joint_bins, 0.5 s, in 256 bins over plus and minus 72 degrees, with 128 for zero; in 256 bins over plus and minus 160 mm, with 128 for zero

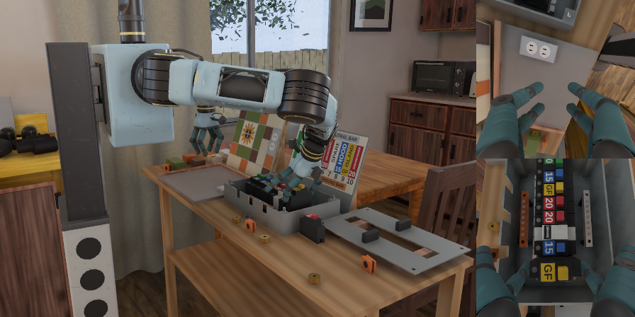R joints 84 43 -108 94 -72 50 -147, 469 -95 85, -6 45 -89, 99 12 0, 112, tips 19 -92 115, 19 92 115, -19 44 133, -19 -45 132. L joints 79 79 -93 138 -102 82 -98, 326 254 146, 0 0 -100, -93 -37 0, 35, tips 19 25 131, 19 -26 131, -19 -25 131, -19 25 131. Torso joints 746. Base. Camera -147 -1078 497, 39 88 -26, 91 -41 -2

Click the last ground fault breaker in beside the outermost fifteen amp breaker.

125 121 129 119 132 132 128 255 128 128 128 128 128 128 128 128 128 128 128 128 128 128 128 128 128 128 128 80 128 128 128 128 128 128 128 128 128 128 128 128 128 128 128 128
